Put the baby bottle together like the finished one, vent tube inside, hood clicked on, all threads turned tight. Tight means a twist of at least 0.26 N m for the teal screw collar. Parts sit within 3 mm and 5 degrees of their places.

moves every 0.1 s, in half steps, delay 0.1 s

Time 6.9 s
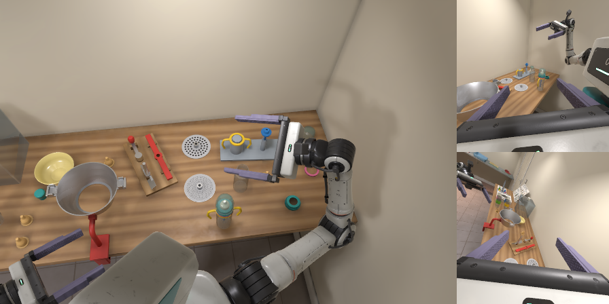C557 R505676372413536534519460590128e581724333 L416718315577518561564478426128e367762223

hold
L496488507500496502500
L489470518497488503500
L480450528494480507500
L472432538492472508500
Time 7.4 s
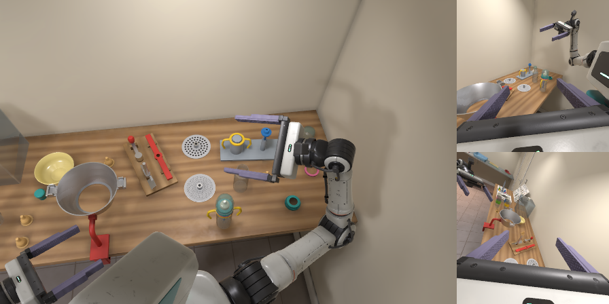C557 R505676372413536534519460590128e581724333 L413712319571521567571479432128e361756227

L468424544491468510500
L468426544491468510500e450414559
L468434544491468510500
L466442543492468508500
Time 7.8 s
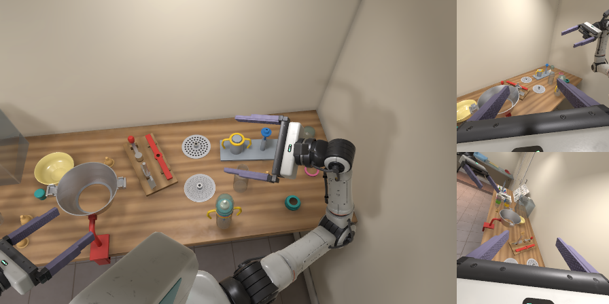C557 R505676372413536534519460590128e581724333 L406696329551532580586481453128e350737240

L466450543492466508500
L467460541491466510500
L467470541491468510500
L467480541491468510500
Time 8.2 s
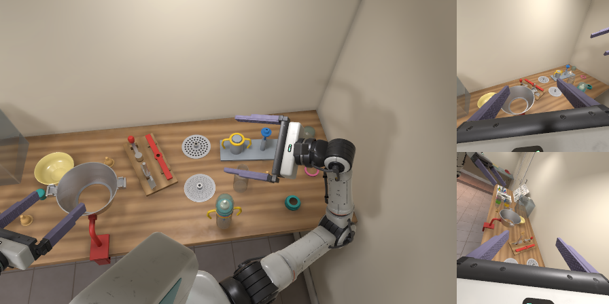C557 R505676372413536534519460590128e581724333 L399687338527541587596485478128e347720250

L467488539491468510500
L465496539491468510500
L466506537491468510500
L466514537491468510500
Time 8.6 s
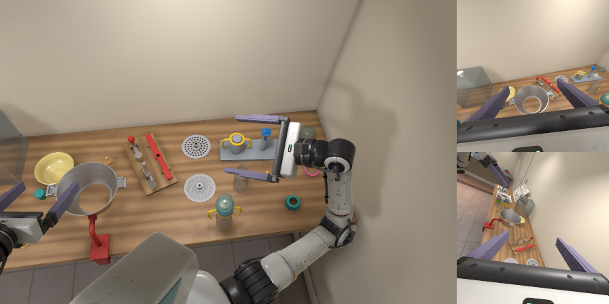C557 R505676372413536534519460590128e581724333 L391686347501549587600492503128e349709259

L469514533493470511500
L474512528494476509500
L481510520494482507500
L487508511497488503500
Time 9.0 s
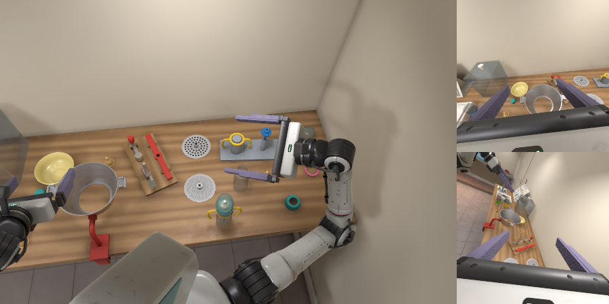C557 R505676372413536534519460590128e581724333 L385689353481553583597499522128e352703265

L494504507500494502500
hold
hold
hold
B502500495
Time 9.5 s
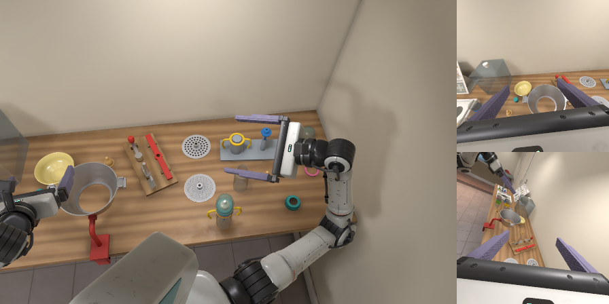C557 R505676372413536534519460590128e581724333 L385689354479553582597500525128e352703266

B506500482
B511500466
R501502502 B515499451
L501500502 B518499441
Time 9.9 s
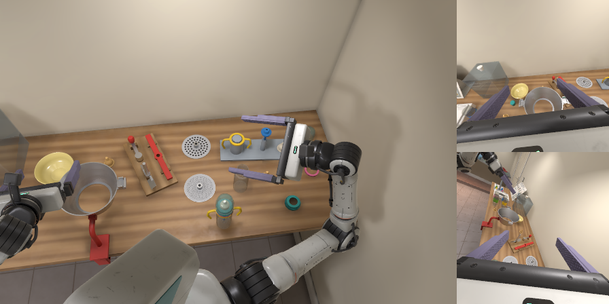C557 R512676372416536540526460588128e587724326 L391689363485553584598500518128e353703281

R504500501 L503500503 B520499435
B521499434
B520499439
B517499448
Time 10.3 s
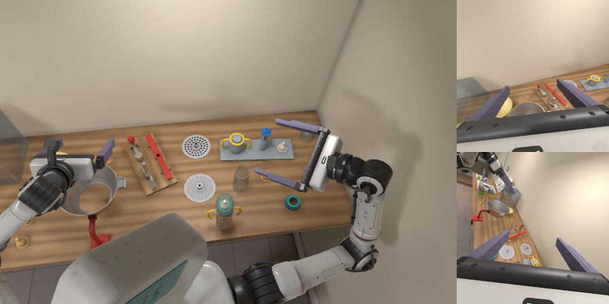C557 R533676370425536556543460581128e596724310 L412689386502553585600500498128e358703313

R499500498 B512499460
L499498498 B507500476
R498498500 B503500490
R496498501 L495500497 B501500491
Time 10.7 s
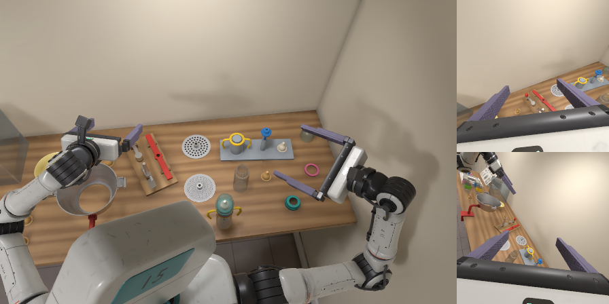C557 R543676368432535564551461576128e599724303 L425689396511553584599500487128e362703326

B503500481
R502502499 L504500501 B506500467
B508499455
B510499445
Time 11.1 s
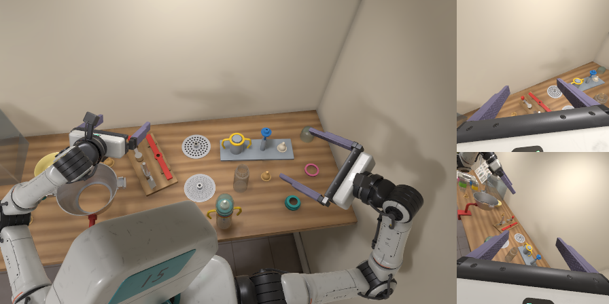C557 R550676364437536569556460572128e602724293 L434689401517553583598500480128e368703338

R502500499 B511500438
B512500432
L500500500 B513499427
B513499425
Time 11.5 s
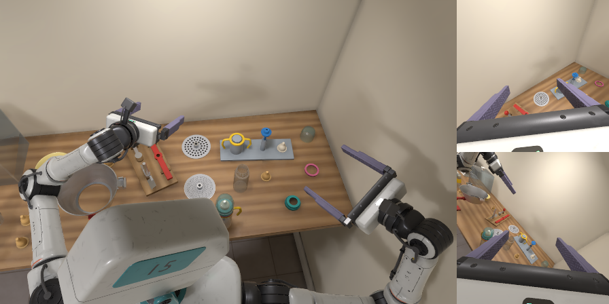C557 R568676351452536580570460560128e605724270 L461689410533553578592500461128e385703363

B513499427
B512499430
B511499435
B510500442
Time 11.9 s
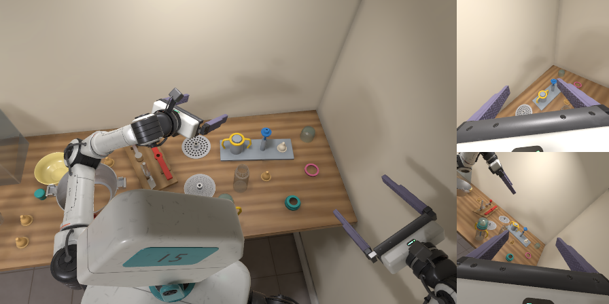C557 R585676332471535589581460543128e603724246 L494689413550553569581500441128e409703384

B509500451
B507500462
B505500474
R500500502 L498500500 B502500486
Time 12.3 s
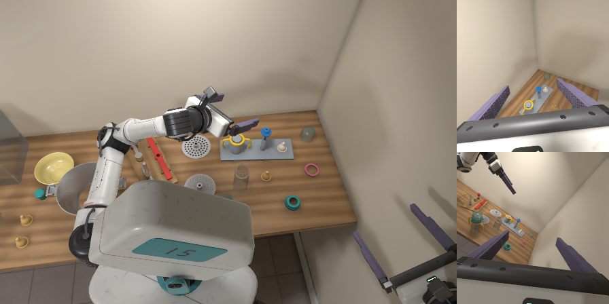C557 R593676319483535592587461531128e599724233 L515689412559553561572500431128e424703394

R497498503 L496500501
hold
hold
hold
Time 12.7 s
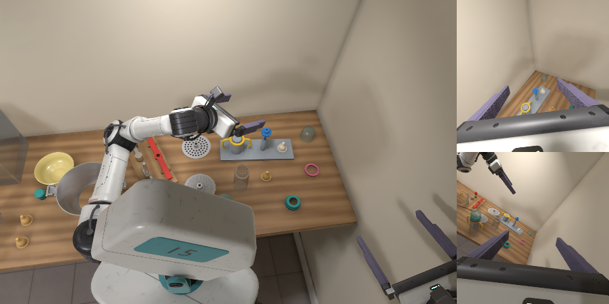C557 R593676317485536592587460530128e599724232 L516689412560553560571500430128e424703394

hold
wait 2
Re502504507
Re507506520
Re508508525
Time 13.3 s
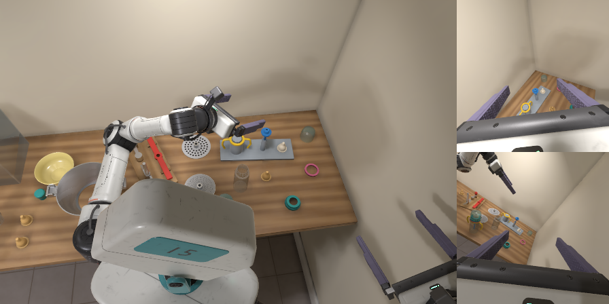C557 R593676317485536592587460530128e600724234 L516689412560553560571500430128e424703394

Re508506525
Re508506527
Re508506527
hold
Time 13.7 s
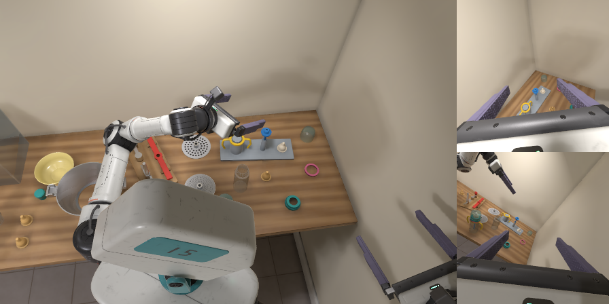C557 R593676317485535592587460530128e601726240 L516689412560553560571500430128e424703394

hold
hold
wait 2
R500500502
R499502506500500502500e502502509
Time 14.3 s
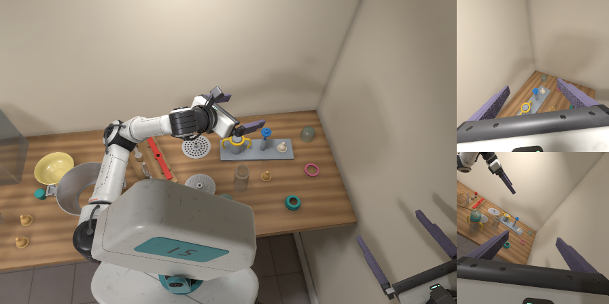C557 R593676318485536592587461530128e602726240 L516689412560553560571500430128e424703394

R499504512499498504500e503504513
R497504520499498504500e503502511
R496504526499498506500e503502511
R494506532498496508500e503502513
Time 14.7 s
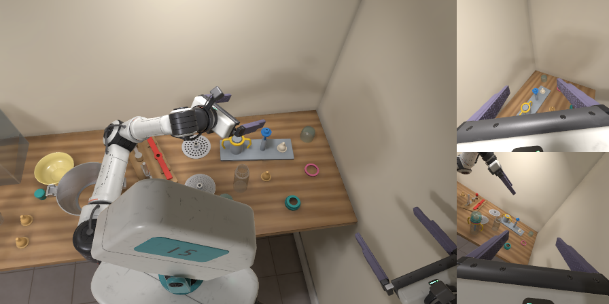C557 R593677321483536592588463531128e602726243 L516689412560553560571500430128e424703394

R493510537498496510500e504504517
R489512543498496510500e505504522
R486512548497494512500e504504524
R483512551497494512500e505502528
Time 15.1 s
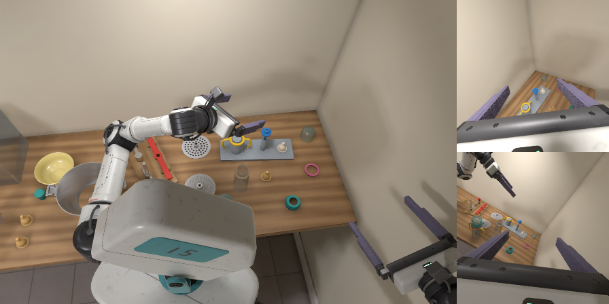C557 R591679330477536590589470535128e603726247 L516689412560553560571500430128e424703394

R477516556495494511500e505502528
R474518561495494511500e505500528
R470518562495492511500e506498534
R465520563493492511500e506498534
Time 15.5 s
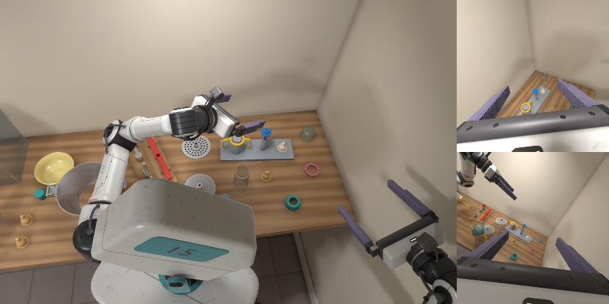C557 R585683343469538587589480540128e605726254 L516689412560553560571500430128e424703394

R461524564491492510500e505494536
R457526565492494508500e505492536
R453528564492494508500e505488538
R449530561490494506500e504490532
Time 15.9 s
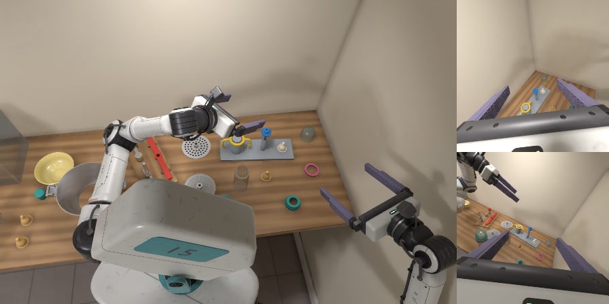C557 R576689357461541583588489547128e606724262 L516689412560553560571500430128e424703394

R450532557491494504500e502488532
R449536553491494504500e502484532
R452538550489494501500e503482530
R453538546490496499500e503478530
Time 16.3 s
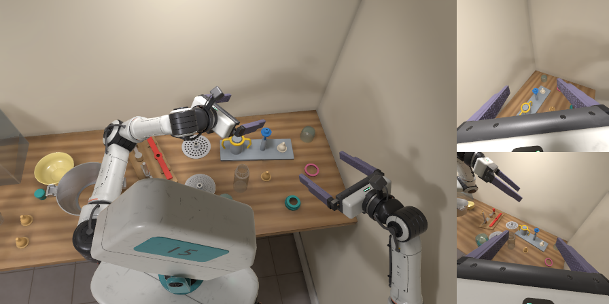C557 R565696370456547577586496551128e606720270 L516690412560553560571500430128e424703394

R455538540490498499500e502478525
R458540535490498499500e500480523
R463540530492496498500e499480520
R468538527493498496500e499482518
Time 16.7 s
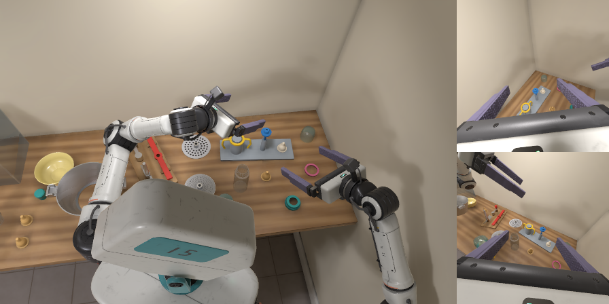C557 R555705379455553572584499554128e607715275 L516689412560553560571500430128e424703394

R474536522493500496500e500482516
R477532517493500496500e501482513
R482528514493500496500e498482514
R485524511495498497500e500486508
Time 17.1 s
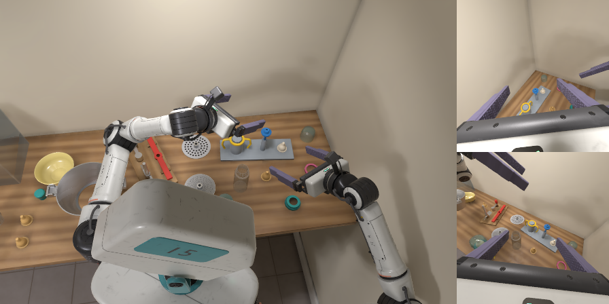C557 R550713383456559568584500554128e606711279 L516689412560553560571500430128e424703394

R489522510497498497500e501492504
R494516507e498494508
R495508503498502500500e500494502
hold
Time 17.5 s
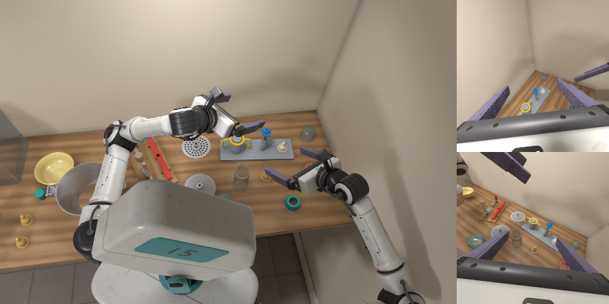C557 R547717385457561566584500555128e606709280 L516689412560553560571500430128e424703394

R500502500
hold
hold
hold
